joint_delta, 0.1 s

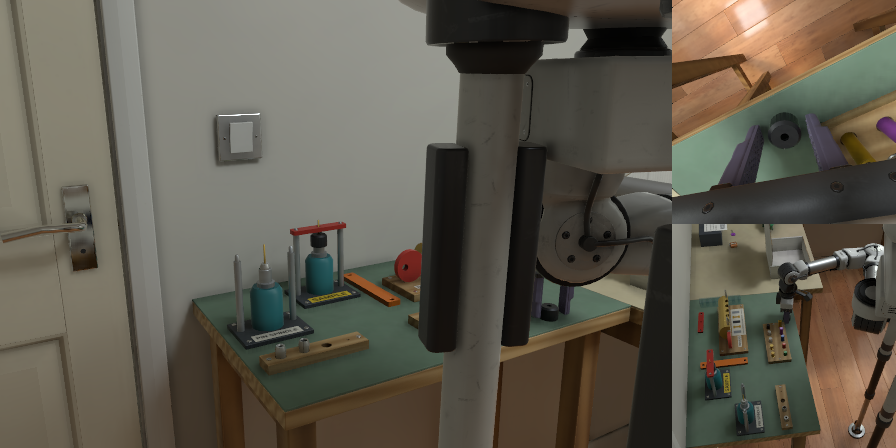R joints 97 86 -90 133 -93 93 -148, 543 -177 20, 1 1 -100, -7 100 1, 46. Torso joints 613. Base. Camera -325 350 420, 95 -17 -25, -18 -98 -1

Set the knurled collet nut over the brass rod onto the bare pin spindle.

R500500500500500500500460 B500500500
